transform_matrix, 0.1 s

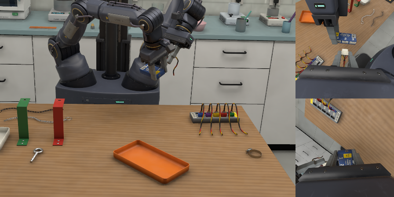R 410 220 175, -30 18 -94, 66 -67 -34, 46. L 325 246 202, 46 -45 -76, -70 -72 0, 22. Camera 1960 191 714, -92 -1 -38, -2 100 4
right matrix: 0.684 0.664 -0.302 0.410 0.725 -0.666 0.177 0.220 -0.083 -0.340 -0.937 0.175; gripper: 0.046
left matrix: 0.546 -0.699 0.462 0.325 -0.536 -0.715 -0.449 0.246 0.644 -0.003 -0.765 0.202; gripper: 0.022

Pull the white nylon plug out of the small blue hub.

right matrix: 0.672 0.679 -0.295 0.413 0.736 -0.656 0.166 0.219 -0.081 -0.329 -0.941 0.171; gripper: 0.036
left matrix: 0.545 -0.699 0.463 0.325 -0.537 -0.715 -0.448 0.246 0.644 -0.004 -0.765 0.202; gripper: 0.000
